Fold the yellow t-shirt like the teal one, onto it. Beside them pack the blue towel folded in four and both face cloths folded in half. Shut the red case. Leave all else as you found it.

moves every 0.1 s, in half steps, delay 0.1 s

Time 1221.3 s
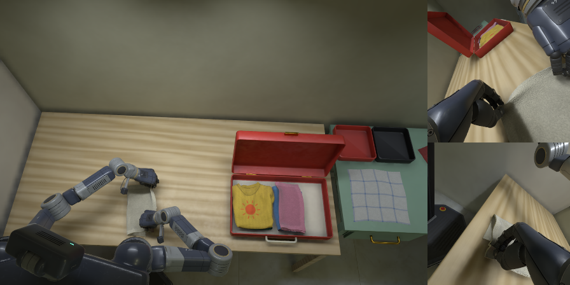C562 R427911355500600500401500512000t516544622i520560625m504559625r487554622l472556609e506832305 L424905405500600500400500498000t515457622i520442625m504445624r487448621l472447609e336854361

R491472495 L491480495498502501500
R489472496499500498500 L489478496
R488474497 L488478499500500500500
R485474496 L486478498
R482472495 L481474498
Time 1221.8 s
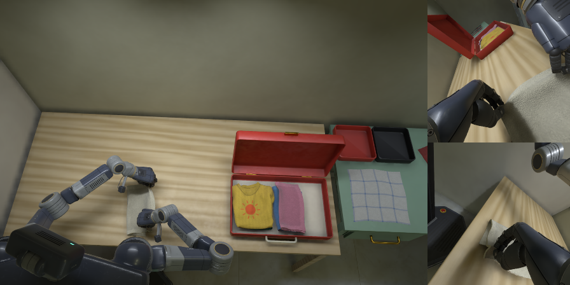C562 R426904355501600500401501512000t516544622i520560625m504559625r487554622l472555609e507829307 L422900404500600500400500498000t515457622i520442625m504445624r487448621l472447609e334853362

R479470497 L476472496
R473470495 L472470497
R469470495 L468470497
R465472496e498492534 L466470498
R463474495 L465470496e473494504
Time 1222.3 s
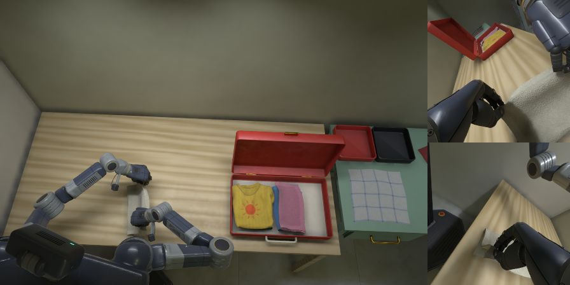C562 R420897354501600500401501512000t516544622i520560625m504559625r487554622l472555609e507827311 L416892404500600500400500498000t515457622i520442625m504445624r487448621l472447609e329853362

R463476495 L463472497
R463478495 L463476497
R463482495 L463480497
R461484496 L463482497
R461484496 L462484498
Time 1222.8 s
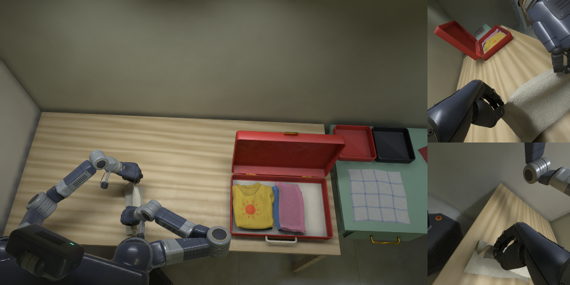C562 R411891354501600500401501512000t516544622i520560625m504559625r487554622l472555609e505827321 L408886404500600500400500498000t515457622i520442625m504445624r487448621l472447609e321853361

R459484497 L459484497
R454486497 L457484498
R454488497 L455486499
R457490498 L458490500
R462492498 L462492500
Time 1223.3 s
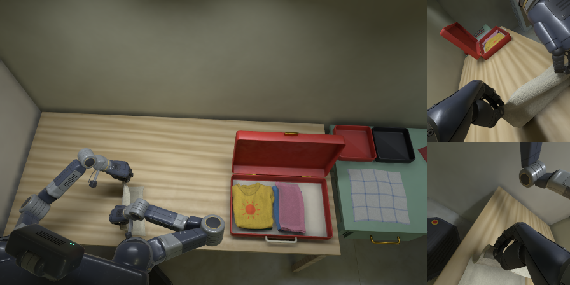C562 R399887353501600500401501512000t516544622i520560625m504559625r487554622l472555609e499830333 L396881403500600500400500498000t515457622i520442625m504445624r487448621l472447609e314854359

R470494496 L471494498
R477496498 L479494497e484496499
R488498497
hold
L499500498
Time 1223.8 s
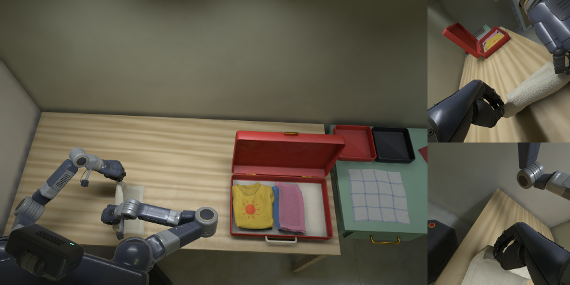C562 R391885353501600500401501512000t516544622i520560625m504559625r487554622l472555609e494833341 L389880403500600500400500498000t515457622i520442625m504445624r487448621l472447609e310855357

hold
hold
hold
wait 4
R488502499 L488502499
R476504500e483504525 L476506500
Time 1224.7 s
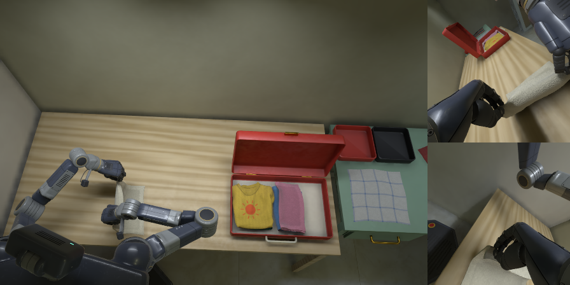C562 R391885353501600500401501512000t516544622i520560625m504559625r487554622l472555609e494833341 L389880403500600500400500498000t515457622i520442625m504445624r487448621l472447609e310855357

R465506501 L461510502
R459508502 L454512501
R456510501501498502500 L453514500
R456510501 L456516501
R458512500 L458520500
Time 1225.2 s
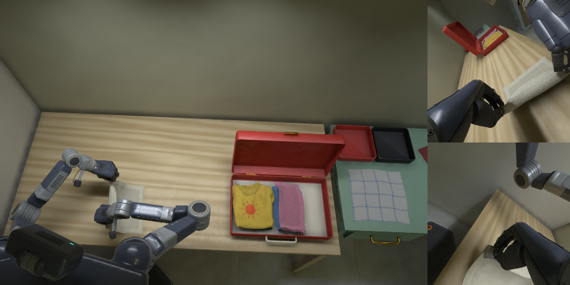C562 R382887354500600500401500512000t516544622i520560625m504559625r487554622l472555609e486837349 L379883404500600500400500498000t515457622i520442625m504445624r487448621l472447609e305857353

R461514501 L460520499
R462518500 L461522501
R462520500 L462524500
R464522499 L464526499
R464524499 L465526501
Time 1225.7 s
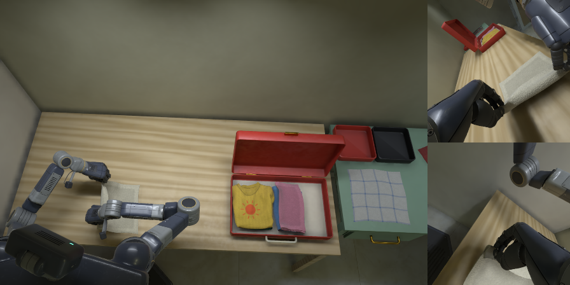C562 R371892355500600500401500511000t516544622i520560625m504559625r487554622l472555609e475843355 L368889405500600500400500498000t515457622i520442625m504445624r487448621l472447609e301861347

R467526500 L467526500e487504486
R469526499 L469528499
R471524500 L471528500
R473522499 L476526500
R478522499 L476524500
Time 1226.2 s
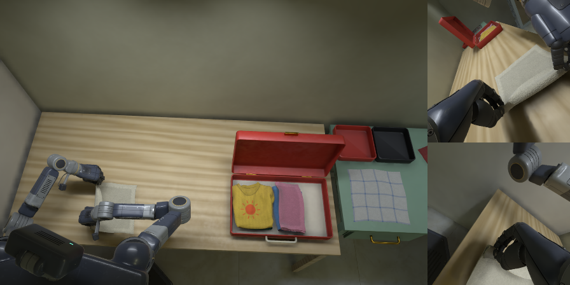C562 R362899355500600500401500511000t516544622i520560625m504559625r487554622l472555609e466848357 L359897405500600500400500498000t515457622i520442625m504445624r487448621l472447609e298863342

R478522499e478508506 L478524499
R479520499e478506506 L479524499
R481520498 L482524499
R484518499 L484522499
R487514500 L487520500
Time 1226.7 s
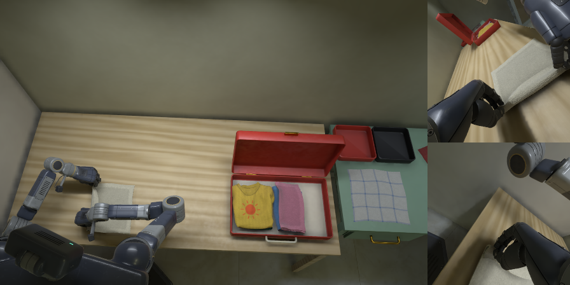C562 R356905355500600500401500511000t516544622i520560625m504559625r487554622l472555609e460851358 L353904405500600500400500498000t515457622i520442625m504445624r487448621l472447609e297865339

R491512500 L491514500
R495508498 L495510498
hold
hold
R501500497
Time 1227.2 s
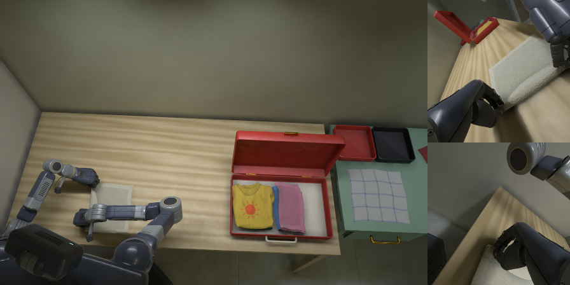C562 R354908355500600500401500511000t516544622i520560625m504559625r487554622l472555609e458853358 L351908405500600500400500498000t515457622i520442625m504445624r487448621l472447609e297866338

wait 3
R502498499 L502498499
hold
L502498499
hold
hold
R501500497t502521490i500484494m500492496l500501500 Lt503477489i500517493m501505498l500499500
Rt501509496i501491497m500496498r500503500l500503500 Lt502489496i500509497m500501500r500496500l500495500
Rt499495502i501498500m500500499r500506500l500506500 Lt500504501i500501499m500496501r500492500l501493500
Rt499489502i500501500m500501500r500507500l500506500 Lt499509502i499497500m500495501r500492500l500493500
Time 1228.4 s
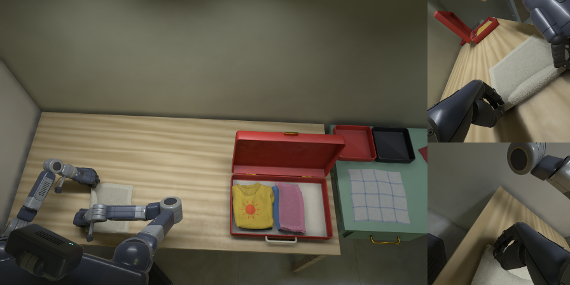C562 R354908355500600500401500511000t516544622i521560625m504559625r487554622l472556609e458853358 L351908406500600500400500498000t516457623i522442626m504445624r487447621l472445609e297866338

Rt498489502m500501500 Lt499510502m500495501l500495500
Rr500502500 Lt499508501m500498500l500497500
Rt500498500 Lt500502500
hold
Rt500498500i500503500m500503500r500503500l501503500 Lt500502500i500497500m500497500r500497500l500497500
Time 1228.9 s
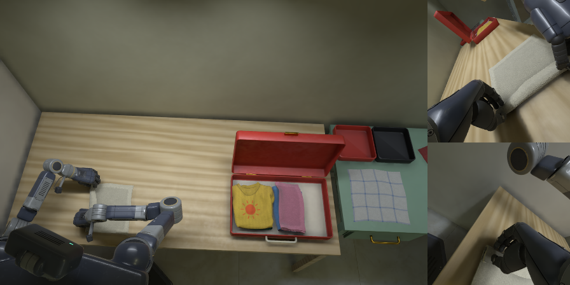C562 R354908355500600500401500511013t515533624i521561625m504560625r487561622l472562609e458853358 L351908406500600500400500498013t515468625i521440626m504439625r487440621l473438609e297866338

hold
Lt500502500
Rl500501500 Lr500499500l500499500
Rt500496500i500503500m500504500r500503500l500504500 Lt500503500i500497500m500497500r500496500l500496500
hold
hold
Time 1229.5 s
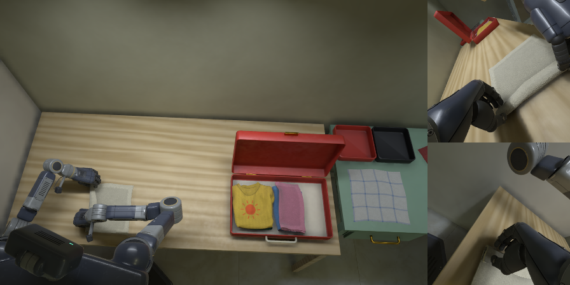C562 R354908355500600500401500511019t515530624i521564625m504564625r487565622l473566609e458853358 L351908406500600500400500498019t515470624i521436626m504436625r487436621l473434609e297866338

hold
Rt500498500i500502500m500502500r500502500l500502500 Lt500503500i500498500m500498500r500498500l500498500
hold
hold
Rr500501500
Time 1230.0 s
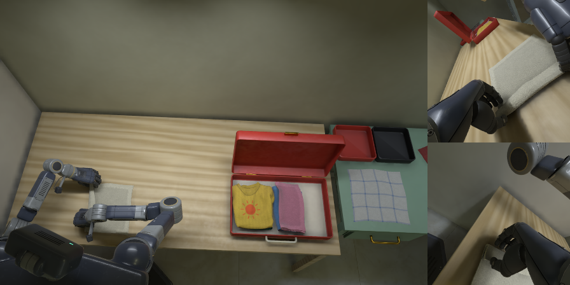C562 R354908355500600500401500511027t515526624i521568625m504568625r487568622l473570609e458853358 L351908406500600500400500498027t514474624i521433626m504432625r487432621l473430609e297866338

R502498499t500498500i500502500m500502500r500502500l500502500 Lt501502500i500498500m500498500r500498500l500498500
R502494499 L501494497
R501490497t500497500i500503500m500503500r500503500l500503500 L501490497t500502500i500497500m500497500r500497500l500497500
R501486497 L500486500t500502500
R501482497m500501500 L502480499r500499500
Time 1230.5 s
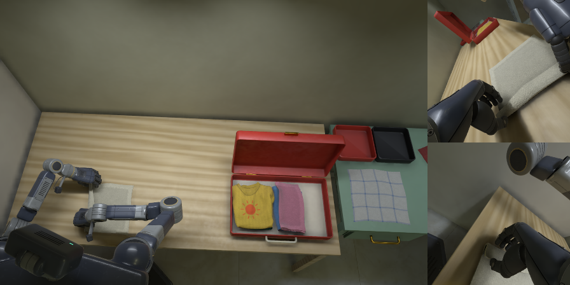C562 R354907355500600500401500511031t515524624i521570625m504570625r487571622l473573609e458852358 L351907405500600500400500498031t515476624i521430626m504430625r487429622l473427609e297866338

R504476498 L505474497
R510472498 L509472496
R518470496 L516470497
R524468495 L527468496
R534468497 L534468497
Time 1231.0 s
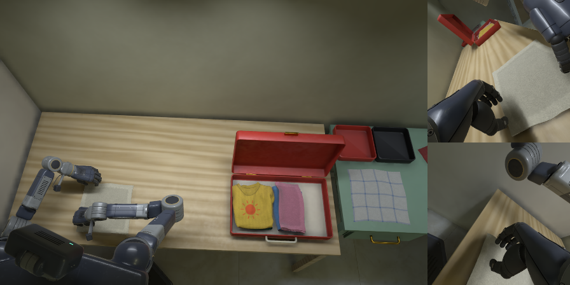C562 R356901355500600500401500511034t515523624i521571625m504572625r487572622l473574609e460850359 L353901405500600500400500498034t515478624i521429626m504429625r487428622l473426609e297864340

R536474497e534478497 L536472497e504488518
R531480496 L531480496e503490516
R521486497 L521488497
L510494498
hold
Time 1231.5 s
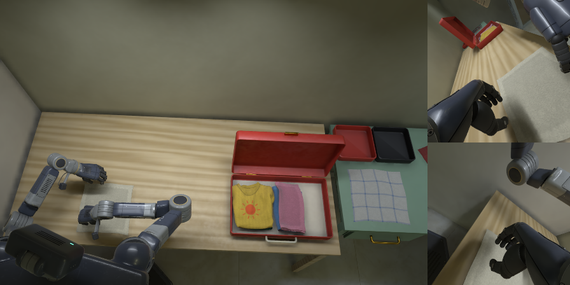C562 R364895355500600500401500511034t515523624i521571625m504572625r487572622l473574609e468846358 L361895405500600500400500498034t515478624i521429626m504429625r487428622l473426609e298862344

hold
hold
R508506503 L508506494500498500500
R515514508r500499500 L518514487t500499500r500501500l500501500
R520522510t501504500i500498500m500499500 L525522482500498500500
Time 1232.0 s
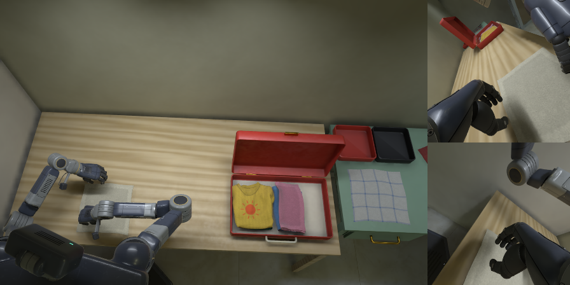C562 R365895355500600500401500511034t515523624i521571625m504572625r487572622l473574609e468846358 L362895405500600500400500498034t515478624i521429626m504429625r487428622l473426609e298863344

R521526512500498500500t500499500i500501500m500501500l500499500 L529524482i500501500m500501500
R521528512500496500500t501503500i500498500m500499500 L527526483500496500500
R518526511t500499500i500501500m500500501 L522526485
R512526508502498499500t500504500i500498500m500499500 L516526488502498499500
R508524503t500499500i501500500 L511524490502498499500
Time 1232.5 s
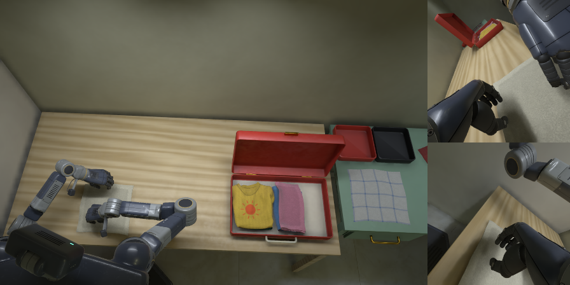C562 R370902359500600500400500510031t515525624i521570625m504571625r487571622l473573609e473846354 L369902401500600499400500495032t515477624i521430626m504429625r487429622l473427609e302867341

R504522500 L506522495
R504522500 L503522497
R502520499 L503520497
R502516499i499500500 L501516497
R502512499 L501510497
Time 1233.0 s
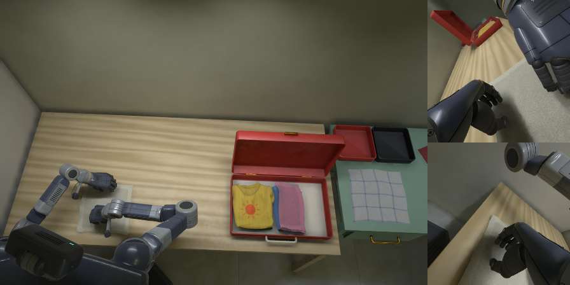C562 R371908360500600501400500509032t515524624i522570625m504571625r487571622l473573609e474848352 L371908400500600500400500494032t515477624i521430626m504430625r487429622l473427609e303869338

R501508497 L501506497
hold
R499500498
L500500500
hold
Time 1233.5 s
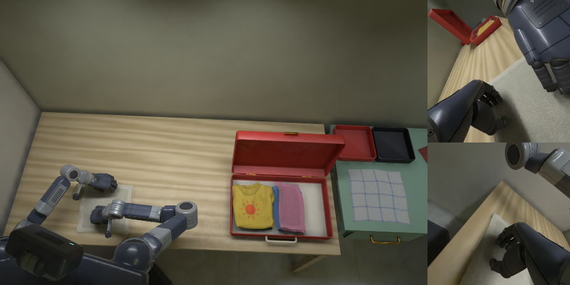C562 R371910360500600501400500509032t515524624i521570625m504571625r487571622l473573609e474848352 L371910400500600500400500494032t515477624i521430626m504430625r487429622l473427609e304870337

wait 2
R499500498 L501502497
R499504498 L501504497
R501506497 L501506497
R502506499 L499506498
R500506500 L499506498
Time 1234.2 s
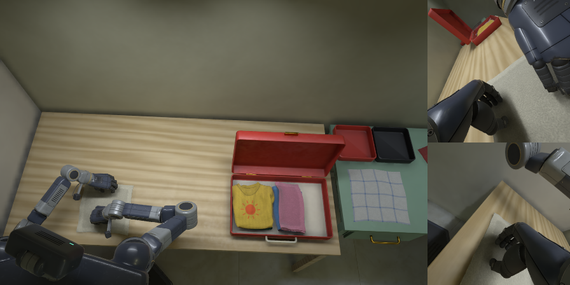C562 R371911360500600500400500509032t515524624i521570625m504571625r487571622l473573609e474849352 L371911400500600500400500494032t515477624i521430626m504430625r487429622l473427609e304870337

L499508498
L499508498
R501504497 L499508498
Rt500500501
Ri501500501 L499506498i501500500
Rt500499501
hold
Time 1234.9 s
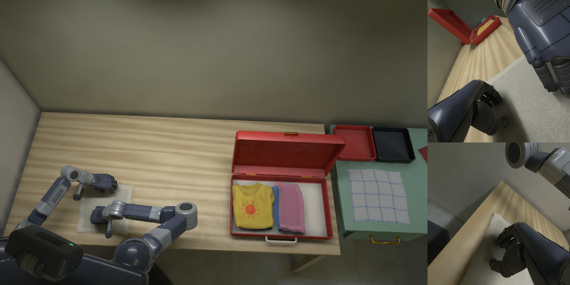C562 R371912360500600501400500509031t515524625i521570626m504570625r487571622l473573609e474849351 L371912400501600500400501494032t515477624i521430625m504430625r487429622l473427609e304870337

Ri500501500m500500501 Lm500500501
R502506499t500499500
Lt499499500
L498506496i500499500
Rt500502500i500499500m500499500r500496500l500496500 Li499500500r500503500l500503500
Rm500498500r500498500l500498500 Lt500494499i500503499m500502499r500507500l500507500
R502504499 Lt501489498i500506499m500504499
Ri500498500 Lt501486497i500508499m500504499
Rt500502500i500499500r500497500l500497500 Lt501486496i500508498m500504499r500502500l500502500
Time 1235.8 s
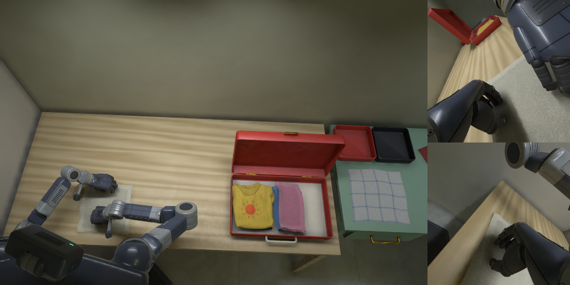C562 R371912360500600501400500509030t515524625i521569626m504569625r487569622l472571609e474849351 L371912400501600501400501494022t515470623i521433625m504432625r487435622l472433609e304870337

Rt501508498i500496499m500498499r500494500l500494500 Lt501487496i500508498m500505499r500502500l500502500
Rt501513497i500494499m500497499r500494500 L499504498t501494498i500505499r500503500l500503500
Rt501513497i500493499m500496499 L499504498t500501501i500501501
Ri500496499 Lt500504502m500500501r500503500l500503500
Rt500502500r500498500l500498500 L499506498t499505502i500499501
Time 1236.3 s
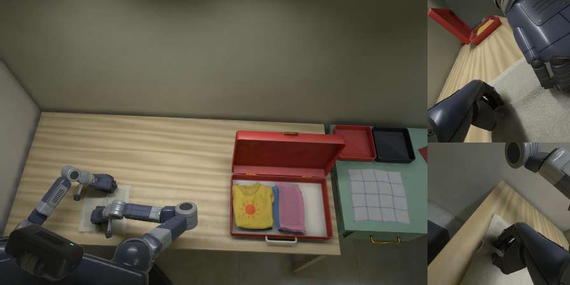C562 R371912360500600501400500509012t516537622i521563625m504565624r487563622l472565609e474849351 L371912400501600500400501494005t516459621i521441624m504438623r487439622l472437609e304870337

R501504497t500498501l500497500 Lt499506502i500498501r500502500l500502500
Rt499496502i500501501m500500501r500498500 Lt499506502m500500501r500502500l500502500
R501504497t499496501 Li500497501
Rr500499500l500499500 Lt500505501m500499501
R501506497t500497501m500499501r500498500l500499500 Lt500504501m500499501
Rt500497501r500500499l500501500 Lt500504501i500496501r500499500l500498500
Rt500496501m500501500r500502500l500502500 L497506497t500505501m500498501r500497500l500497500
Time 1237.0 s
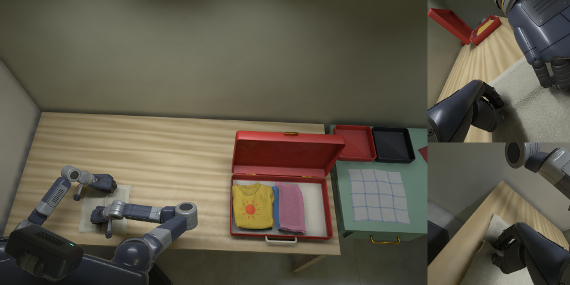C562 R371912360500600501400500509013t515535623i521562625m504563625r487559622l472561609e474849351 L371912400501600500400501494010t515465623i521441624m504438624r487441622l472440609e304870337

Rt500501500i500500501m500499500r500499500l500499500 Lt500500501i500498501m500499501r500501500l500500501
Rt500506499i500498500 Lt500494499i500502500m500501500r500501500l500501500
R502504499t501507498i500497499 Lt501490497i500504499m500502499
Rt501508498i500496499m500498500r500498500l500498500 Lt501488496i500506498m500504499r500501500l500502500
Rt501508497i500495498m500497499 L499506498t501489496i500506498r500502500
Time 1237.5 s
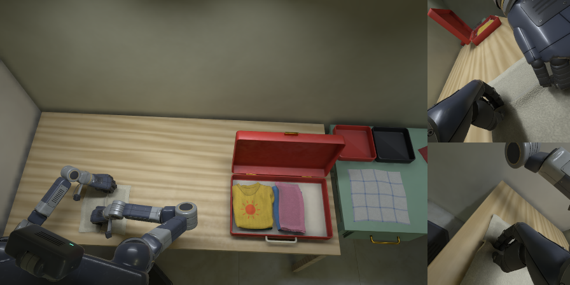C562 R371912360500600501400500509006t516539622i521560624m504562625r487559622l472561609e474849351 L371912400501600501400501494005t516460621i521442624m504439624r487441622l472439609e304870337

R501504497t501510497i500494498m500497499 Lt501487495i499507498m500504499
Rt502516494i500491497m500495499 Lt502480491i499512496m500505498
R501504497t502519491i499489496m500495498 Lt503479490m501506498
Rt502521489i499486495m500494498r500499500l500499500 Li500513495r500501500l500501500
R501506497t502522489l500498500 Lt503478490i500514495m500506499l500502500
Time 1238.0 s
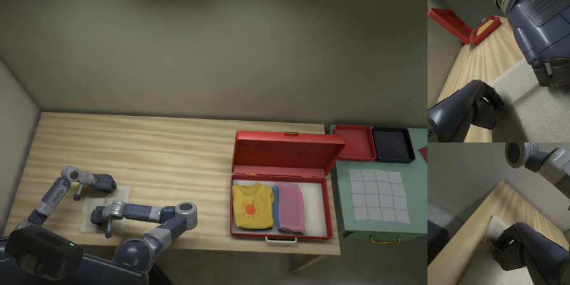C562 R371912360500600501400500509001t516543622i520559624m504558624r487557622l472559609e474849351 L371912400501600500400501494001t516458621i521442624m504442623r487443622l472441610e304870337

Ri500485495m501494498r500499500 L499508498r500502500
R502504499t503522489r500499500 Lt503478489i498515495m500506498l500502500
Rm500494498r500498500l500499500 L498506496t503477489m501506498r500502500
Rt502523488i499484494m500493498 Li499516494
R501506497 Lm500507498r500502500l500501500
Rr500499500l501499500 Lt503476488i499517494
Rt503524488i499484494 Lm500507497l500501500
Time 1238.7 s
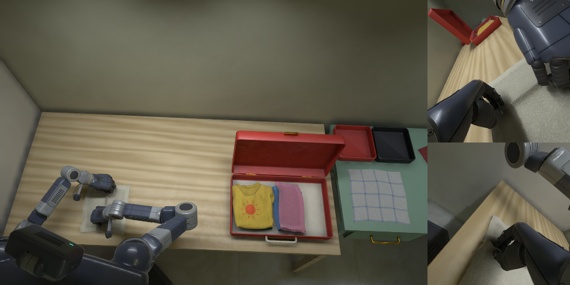C562 R371912360500600501400500509000t516543622i521558625m504557624r487554622l472557609e474849351 L371912400501600500400501494000t516458622i522442625m504444624r487446622l472444610e304870337

Rm500493497 Lt503475488r500501500l500501500
Rr500499500l500499500 Li499517493m501507497r500501500l500502500
Ri500483494
L498506501t504474487m500507497
R502498499 L498500501
R501490497t502525487m501493497l500499500 L500492500
